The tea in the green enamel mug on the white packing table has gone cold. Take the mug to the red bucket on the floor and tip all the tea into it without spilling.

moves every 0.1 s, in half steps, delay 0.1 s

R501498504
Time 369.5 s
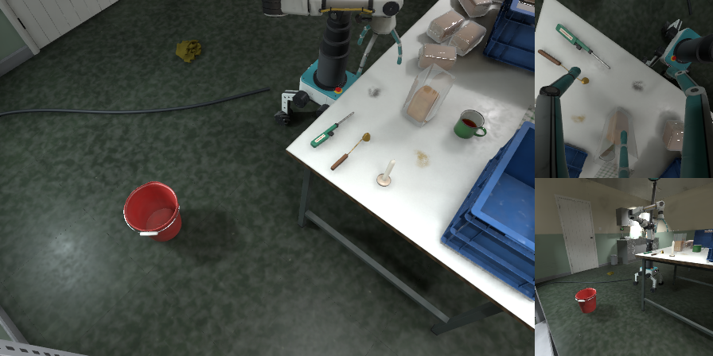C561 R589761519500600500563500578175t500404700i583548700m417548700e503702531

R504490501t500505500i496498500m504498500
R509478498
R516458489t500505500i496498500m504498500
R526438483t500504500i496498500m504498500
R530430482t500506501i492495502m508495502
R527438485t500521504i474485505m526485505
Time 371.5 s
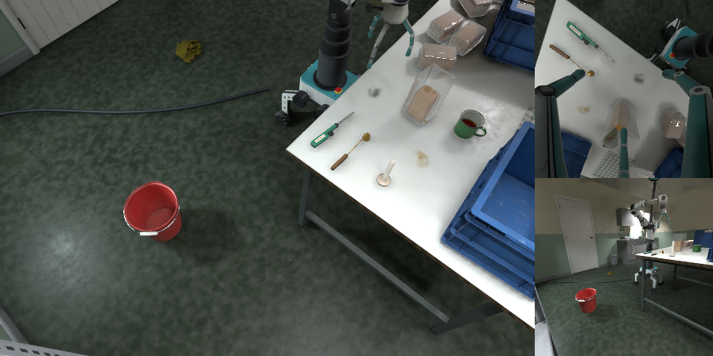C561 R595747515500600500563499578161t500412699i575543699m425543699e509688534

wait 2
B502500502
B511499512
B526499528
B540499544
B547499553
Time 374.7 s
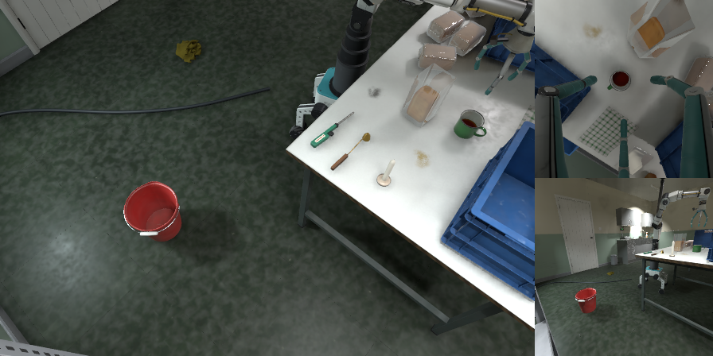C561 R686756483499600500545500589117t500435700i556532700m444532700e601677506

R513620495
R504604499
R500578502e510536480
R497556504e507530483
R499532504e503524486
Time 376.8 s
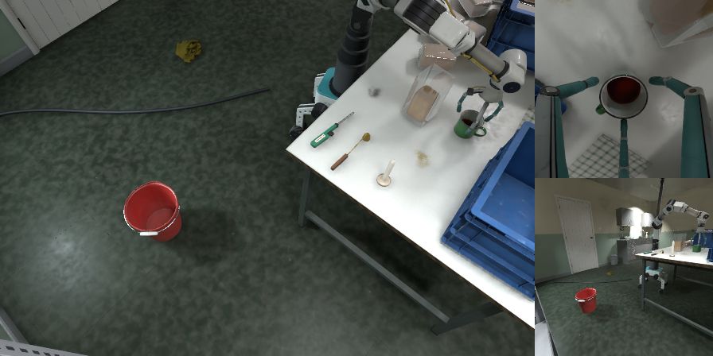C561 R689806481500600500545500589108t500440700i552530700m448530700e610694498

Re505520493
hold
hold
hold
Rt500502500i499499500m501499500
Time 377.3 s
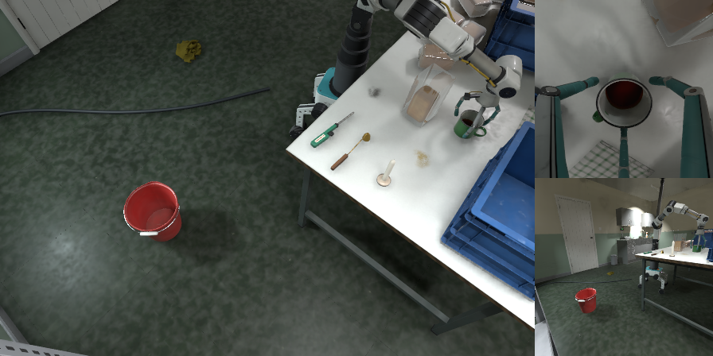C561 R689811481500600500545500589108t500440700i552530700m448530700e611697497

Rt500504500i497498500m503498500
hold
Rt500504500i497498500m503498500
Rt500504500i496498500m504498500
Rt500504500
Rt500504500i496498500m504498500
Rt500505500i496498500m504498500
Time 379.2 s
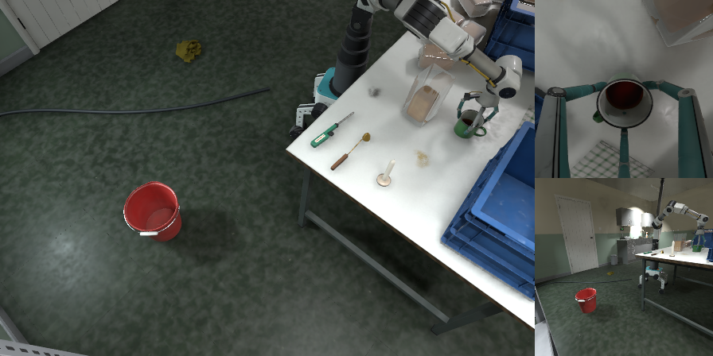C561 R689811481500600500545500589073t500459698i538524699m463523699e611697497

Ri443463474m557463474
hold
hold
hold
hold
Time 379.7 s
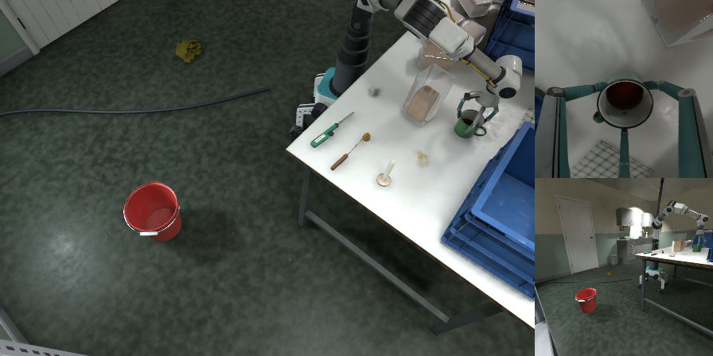C561 R689811481500600500545500589073t500459698i538524699m463523699e611697497

hold
R499494504
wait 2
R500484502
R500472502
R500454502
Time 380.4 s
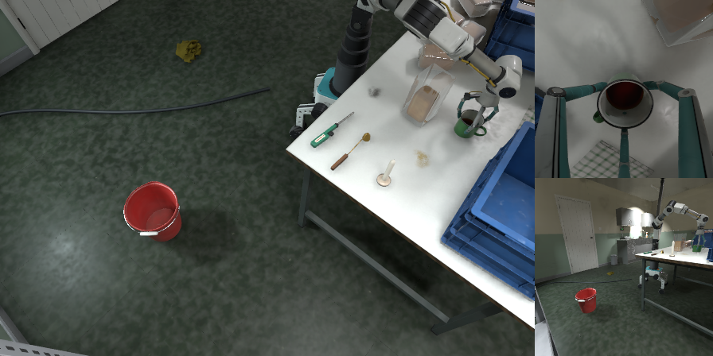C561 R689810481500600500545500589073t500459698i538524699m463523699e611696498

R499438504
R499414504500496500500
R499396504500490500500
R499376504500482500500
R498364502500474500500i444462474
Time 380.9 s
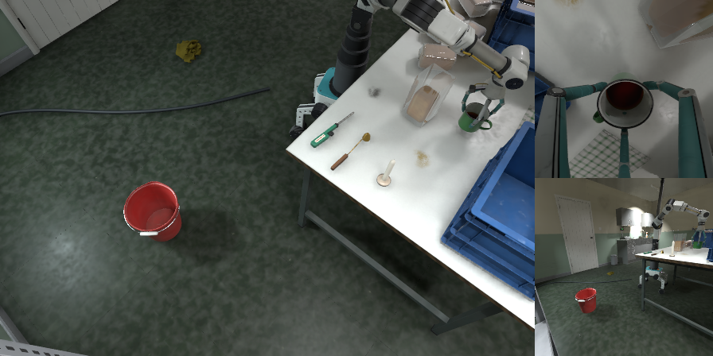C561 R689798481500600500544500590073t500459698i538524699m463523699e608691499

R493356503500468500500
R485354501500466502500e469470512
R468358498500466502500e457474510
R446366493500466502500
R422378491500466500500
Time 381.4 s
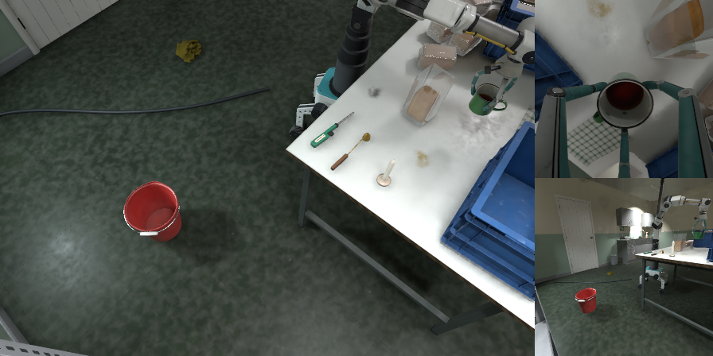C561 R688772481500600500525500597073t500459698i538523699m463523699e601683502

R405392487500466500500
R393406485500466500500
R393420485500468502500
R401432486500470502500t500545487m556462474
R416444489502476502500
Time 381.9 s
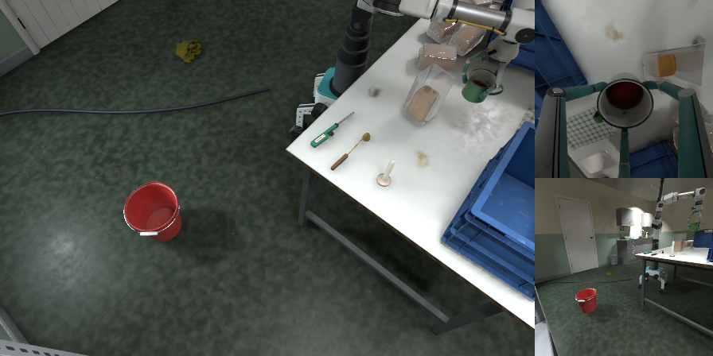C561 R670751478501600500502500600073t500459698i538523699m463523699e583681503

R436456493502482502500
R454468495500486502500
R472480498
hold
hold
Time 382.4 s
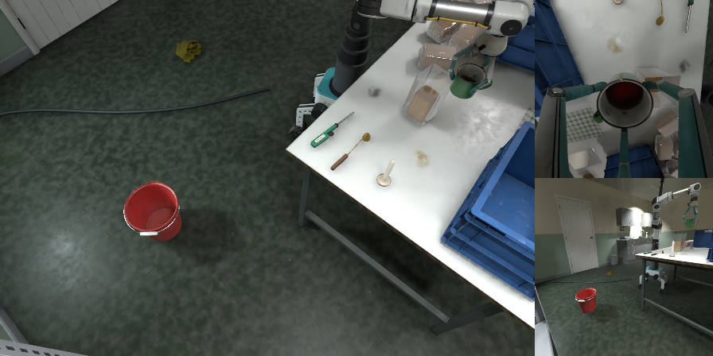C561 R657743475500600500489500599073t500459698i538523699m463523699e573683503

R497494504
hold
hold
B500499499
B498494495
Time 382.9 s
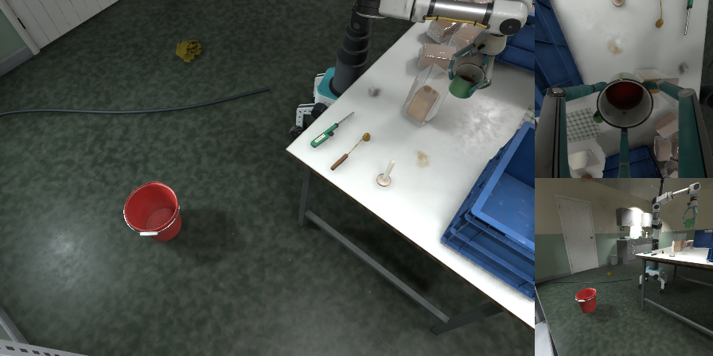C561 R656743475500600500488500599073t500459698i538523699m463523699e572683503

B496488489
B494481482
B491475476
B489469471
B487464465
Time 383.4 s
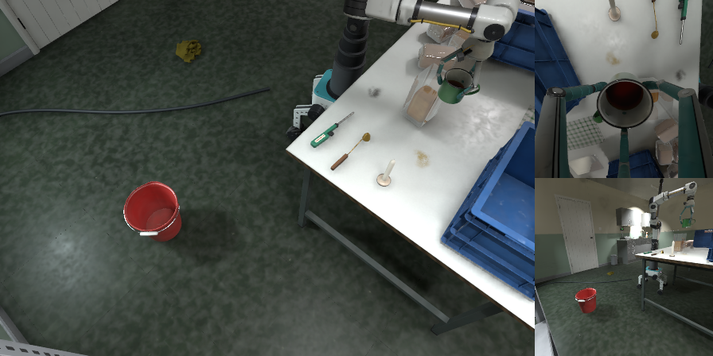C561 R643743467500600500493500600073t500459698i538523699m463523699e559684499

B485459460
B483455455
B481451451
Ri444461474m556462474 B479447447
B478443444
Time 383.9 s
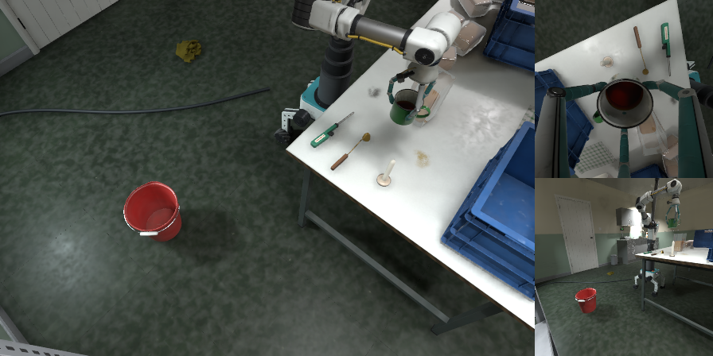C561 R597743447500600500509500600073t500459698i538523699m463523699e520684492

B477440441
B476438439
B475437437
B474436436
B474436436
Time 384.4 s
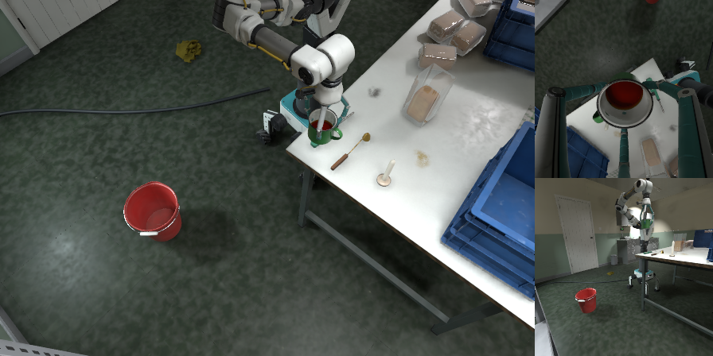C561 R527743430500600500531500595073t500459698i538523699m463523699e463684492

B474436436
B475437437
B476438439
B476440441
B477443443
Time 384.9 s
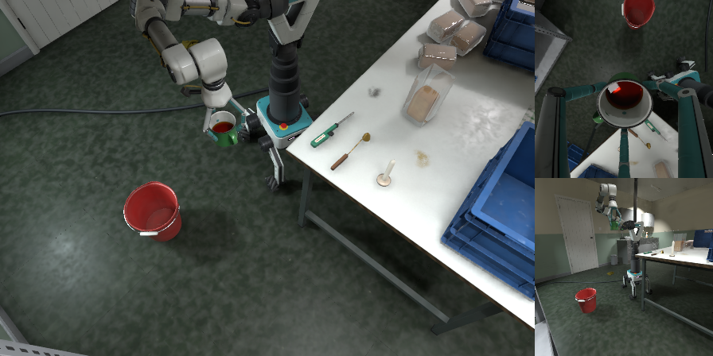C561 R444743432500600500555500584073t500459698i538523699m463523699e393683510

B479446446
B481449450
B483454454
B484459459
B486463464
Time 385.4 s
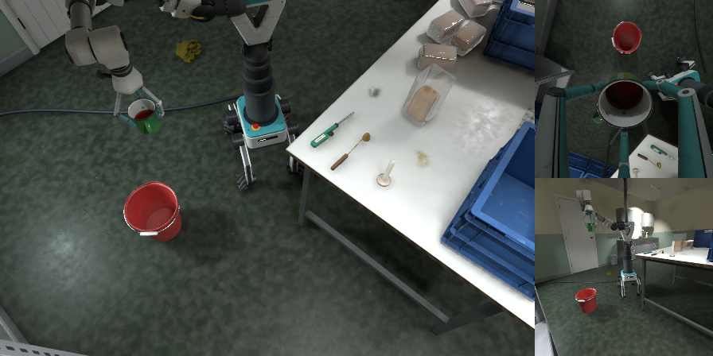C561 R390743446500600500568500573073t500459698i538523699m463523699e358683528

B489468469
B491475475
B493481481
B495487487
B498493493
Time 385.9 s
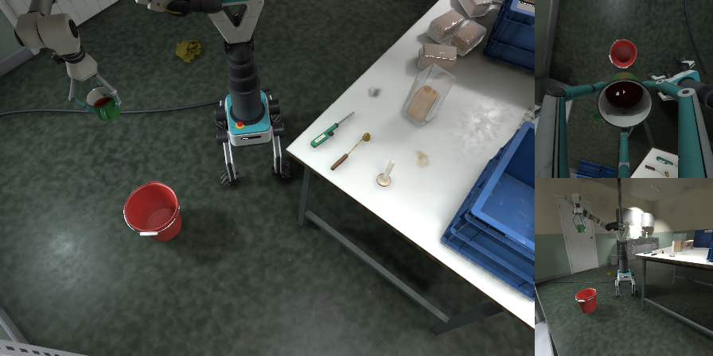C561 R358743459500600500576500565073t500459698i538523699m463523699e336683544

hold
hold
hold
Ri445462474m555462474
hold
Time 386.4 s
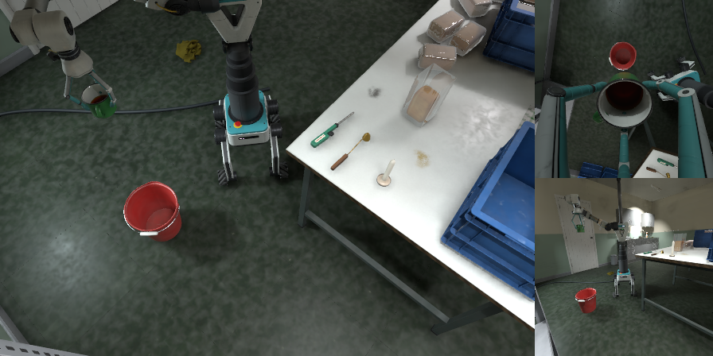C561 R356743460499600500577500564073t500459698i538523699m463523699e333683546

hold
hold
hold
hold
R502498502
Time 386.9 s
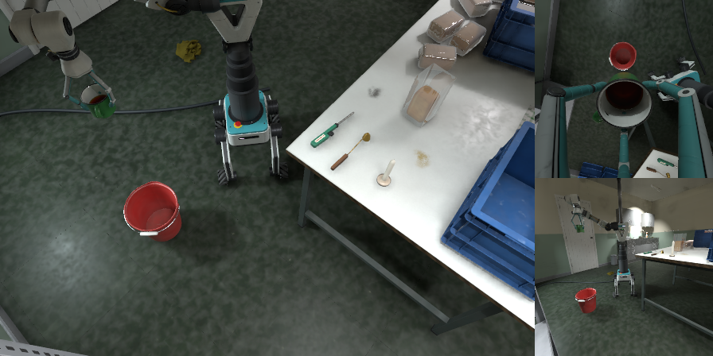C561 R355743460500600500577500564073t500458698i538523699m463522699e333683546

R502506502e502506498
R502520500e504512499
R504534501e507522497
R504546501502500500500e505536495
R504558501e501548494
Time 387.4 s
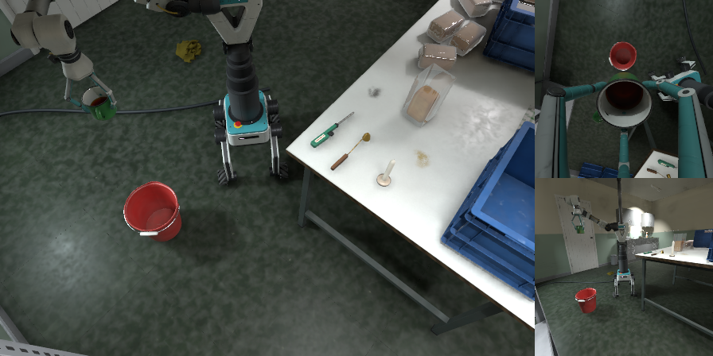C561 R355746460500600500577500564073t500458698i538523699m463522699e334684546

R502566500e499554494
R502566500e497558495
R502560502e495560495
R502552502e495560493
R502552502e495562493
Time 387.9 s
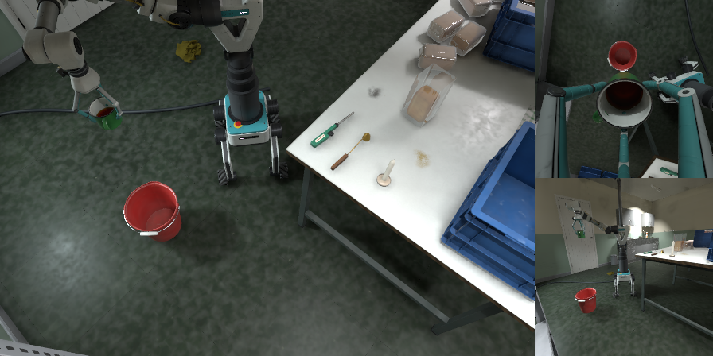C561 R355760459500600501577500564073t500458698i538523699m463522699e334694546

R502554502502500500500e496564491
R504556503e494568491
R504556501e494568491
R504552503e494568491
R502552502e493568493
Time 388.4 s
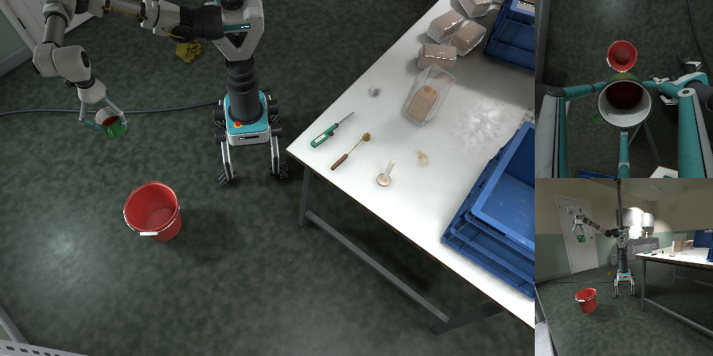C561 R355773459500600501577499564073t500458698i538523699m463522699e333709545

R502552502e491570492
R502554502e491570492
R502550502e491568492
R504546503e493566493
R504546503e493566493
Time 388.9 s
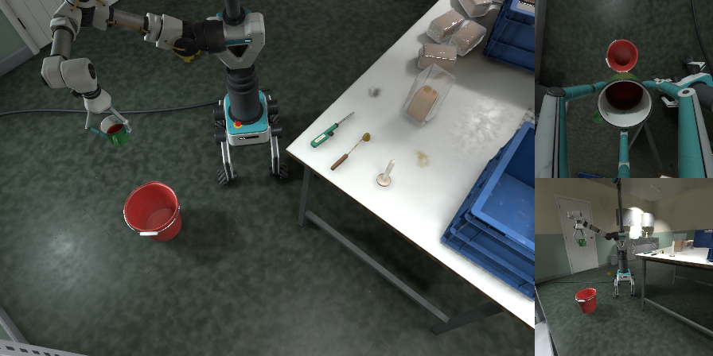C561 R355784459500600501577499564073t500458698i538523699m463522699e331722544

R501546504t500545488i446461474m554462474e495566493
R501550504e493570495
R501546504e495568497
R503542507e496566497
R503534507500500500500e498562500
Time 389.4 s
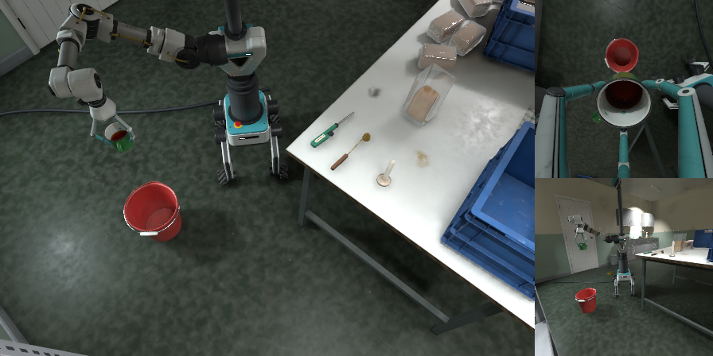C561 R355794459500600501577499564073t500457699i538521699m463521699e330734544

R503522507498500500500e500546502
R501508506e501528504
R501498506
hold
hold
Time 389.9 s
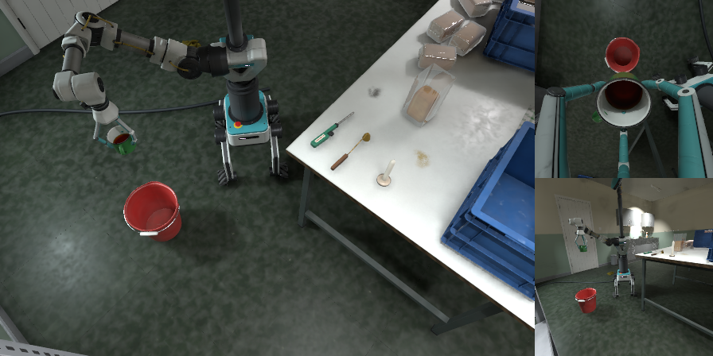C561 R355798460500600500577500564073t500457699i538521699m463521699e331740545

hold
R504516503500496502500
R502536502498492502500t500547487m553463475
R502566500498484500500
R498590500500478500500
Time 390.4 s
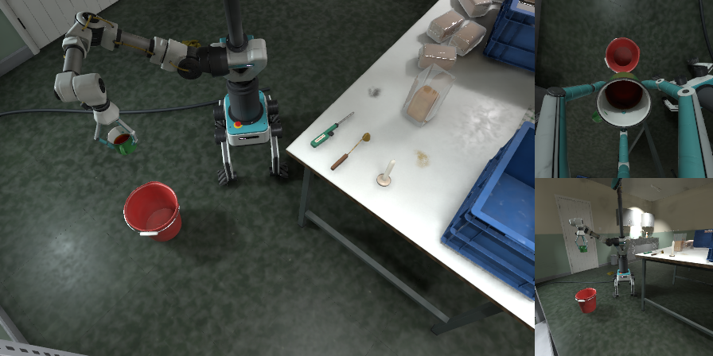C561 R355801460500600500575501566073t500457699i538521699m463521699e329743546

R498614500500472500500
R498630500500470500500
R498640500500468500500
R496644497500466500500
R496646497500466500500
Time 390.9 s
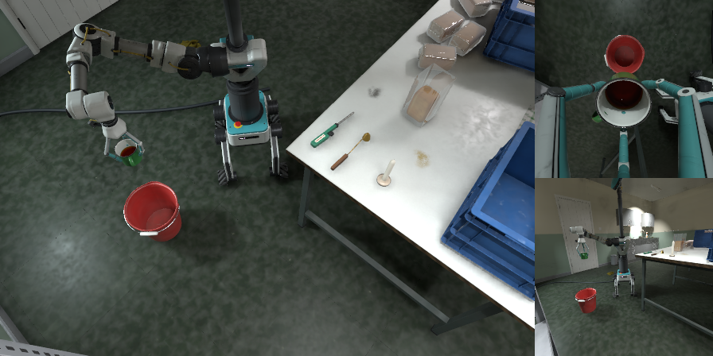C561 R354826460500600500561500579073t500457699i538521699m463521699e323756544

R495646497500466500500
R495644497500466500500
R493644495500466500500
R493644495500466502500
R491646492498466502500
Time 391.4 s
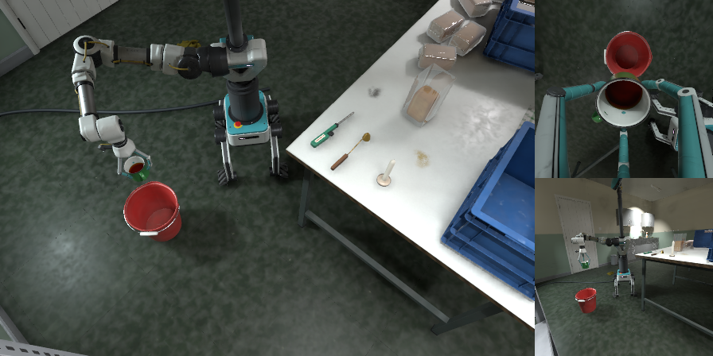C561 R353856458500600500541500591073t500457699i538521699m463521699e321767540

R489644492498464500500
R487644491498464500500m552462475
R486644489500466500500
R484644487498466502500
R482644486496466501500
